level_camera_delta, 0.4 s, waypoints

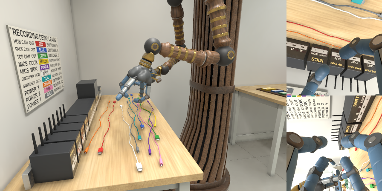R -58 187 1171, -77 16 -62, 54 69 -49, 44, tips 0 -32 179, 32 0 179, 0 32 179, -32 0 179. L -72 234 832, -42 91 -6, 85 36 -38, 32, tips 0 26 163, 146 0 157, 0 -26 162, -146 0 157. Base. Camera 436, -1 25 97, 100 3 0

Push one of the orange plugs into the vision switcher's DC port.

R501519500500500500499t500500500i500500500m500500500r500500500 L501519500500500500501i500500500m500499500r500500500 B500501500
